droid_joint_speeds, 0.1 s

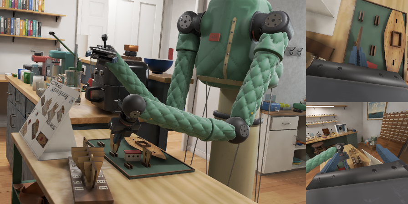R joints 12 -4 29 129 64 -84 129, 680 -310 395, 78 63 -7, 63 -76 15, 110. L joints 29 1 -23 81 51 -101 102, 770 -78 81, -23 -57 -79, -93 37 0, 5. Torso joints 901. Base. Camera 1767 903 466, -77 -62 -15, -64 76 9

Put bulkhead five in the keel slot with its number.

[0.00, 0.00, 0.00, 0.00, 0.00, 0.00, 0.00, 0.00, 0.12, 0.08, -0.10, 0.17, 0.19, -0.08, 0.25, 1.00, 0.001, 0.000, 0.000, 0.00]
